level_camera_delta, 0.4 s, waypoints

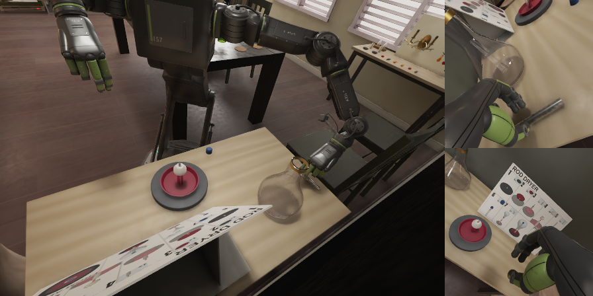R -260 291 471, -1 100 0, 54 1 -84, 19, tips 15 30 124, 24 64 125, 6 64 125, -10 40 66, -21 39 59. L 406 581 483, -1 100 0, 80 1 60, 24, tips 15 -29 124, 24 -68 125, 6 -67 125, -10 -40 65, -22 -40 59. Base. Camera 1379, 10 71 70, 99 -13 0

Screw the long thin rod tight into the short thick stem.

R500500500500500500501t500500500i500500500m500499500r500500500l501500500 L503525503500501500501t500502500i500502500m501500500r500500501l500500501 B500500500
